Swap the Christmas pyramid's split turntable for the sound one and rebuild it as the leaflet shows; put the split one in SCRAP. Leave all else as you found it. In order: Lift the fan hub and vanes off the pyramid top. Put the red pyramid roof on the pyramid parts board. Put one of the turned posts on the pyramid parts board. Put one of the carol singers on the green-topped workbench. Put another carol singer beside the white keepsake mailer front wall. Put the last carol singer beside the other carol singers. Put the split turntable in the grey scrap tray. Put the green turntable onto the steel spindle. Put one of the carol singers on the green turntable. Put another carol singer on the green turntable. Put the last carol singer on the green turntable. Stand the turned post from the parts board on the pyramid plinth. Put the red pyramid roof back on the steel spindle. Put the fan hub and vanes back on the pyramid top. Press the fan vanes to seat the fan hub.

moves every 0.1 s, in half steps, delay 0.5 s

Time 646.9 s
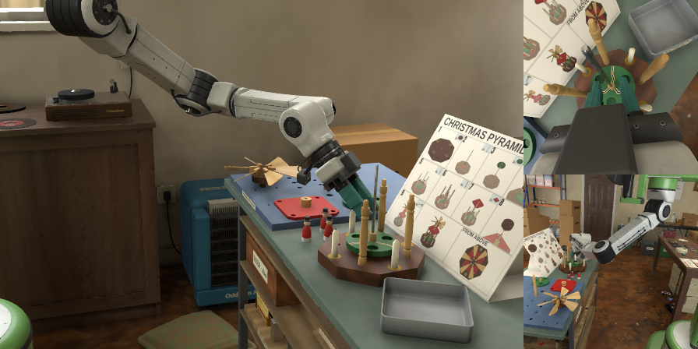C517 R558620554564570469457499410032e458574627

R500516500e500500500
R500532500
R500540500
R500536500500500500477
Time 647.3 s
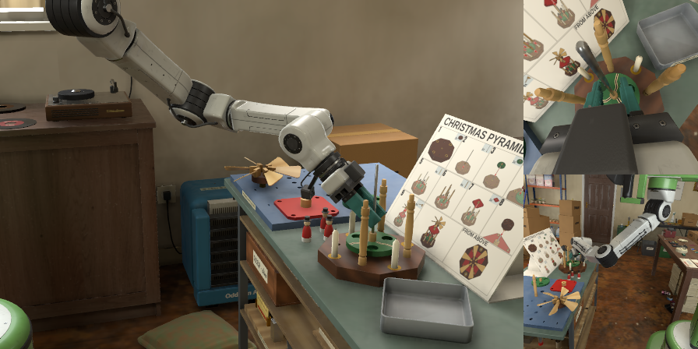C517 R560622553568567470460500408032e457576625

R498522500
R498508500
hold
hold
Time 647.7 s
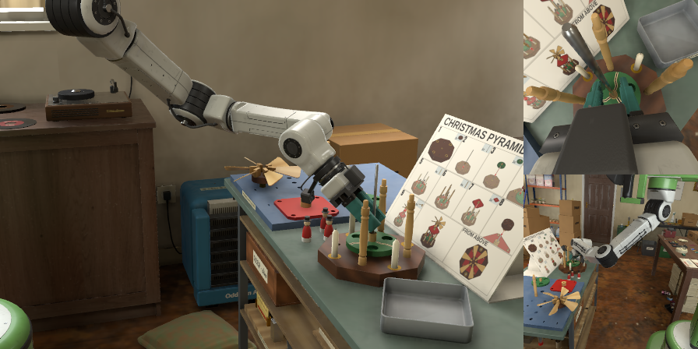C517 R560627553568567470460500408032e457577624

hold
hold
hold
R500496500500500500494
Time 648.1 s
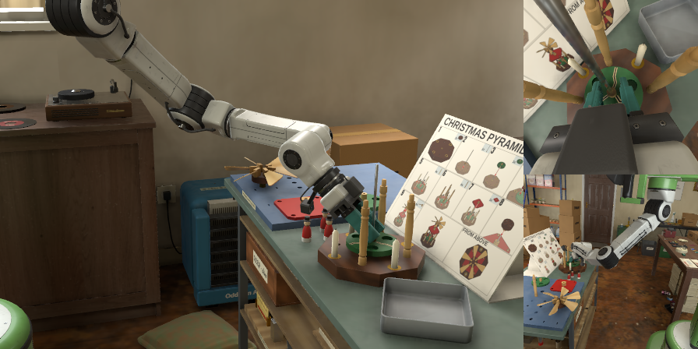C517 R560631553568567470460500408026e457578623

R500482500
R500466500
R500442500
R500422498e512470521
R500410498e516462523
